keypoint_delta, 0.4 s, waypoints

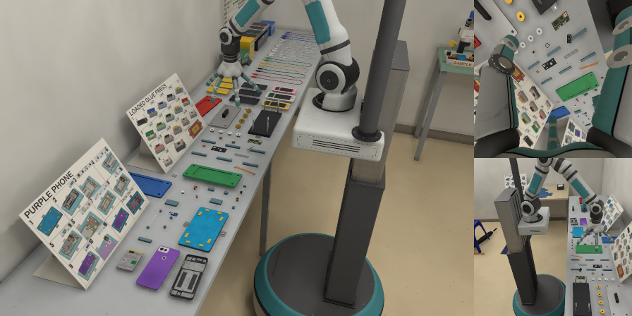R -21 763 1579, 0 100 0, -29 0 -96, 158, tips 0 -90 147, 113 -37 129, 53 73 147, -53 73 147, -113 -37 129. Base. Camera 1033, 0 57 82, 100 -1 0

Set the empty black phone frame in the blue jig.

R495488479506501493495501507t500505500i500500500m497496500r503496500l500500500 B500500500
